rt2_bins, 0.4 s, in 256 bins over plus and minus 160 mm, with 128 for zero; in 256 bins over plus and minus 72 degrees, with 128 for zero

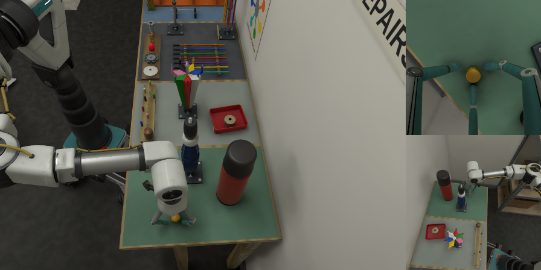R 656 -392 16, 0 0 -100, 64 76 0, 50, tips 0 -32 200, 27 16 199, -27 15 200. Base. Camera 788 -625 911, -13 53 -84, 95 30 4

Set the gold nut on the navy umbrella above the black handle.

0 128 128 128 128 128 130 209 128 137 128 121 124 128 136 124 128 128 128 128
